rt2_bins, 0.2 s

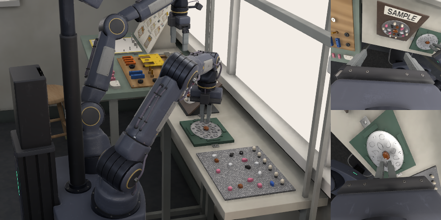R 472 49 59, 0 0 -100, 82 -57 0, 10. L 491 351 259, 0 0 -100, 0 -100 0, 110. Base. Camera -297 -1476 857, 34 85 -41, 93 -37 1

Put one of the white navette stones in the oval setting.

0 133 146 125 128 129 156 254 128 128 128 128 128 128 0 128 128 128
